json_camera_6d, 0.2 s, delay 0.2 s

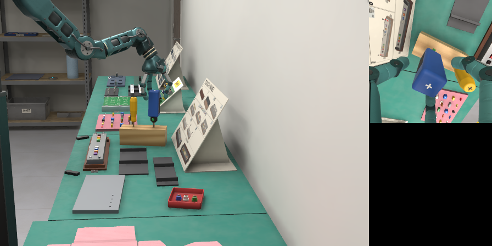R -124 -115 2070, -1 97 26, -99 -5 14, 77, tips 0 -47 153, 40 23 153, -40 23 153. Base. Camera 638, 1 -97 -26
{"arm": {"position": [-0.124, -0.115, 2.070], "rotation": [-0.150, 0.251, -0.956, -0.989, -0.052, 0.142], "gripper": 0.077, "thumb": [0.000, -0.047, 0.153], "index": [0.040, 0.023, 0.153], "middle": [-0.040, 0.023, 0.153]}, "base": [0.000, 0.000, 0.000]}

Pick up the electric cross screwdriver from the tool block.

{"arm": {"position": [-0.125, -0.051, 2.088], "rotation": [-0.151, 0.258, -0.954, -0.989, -0.048, 0.143], "gripper": 0.078, "thumb": [0.000, -0.048, 0.153], "index": [0.041, 0.024, 0.153], "middle": [-0.040, 0.024, 0.153]}, "base": [0.000, 0.000, 0.000]}
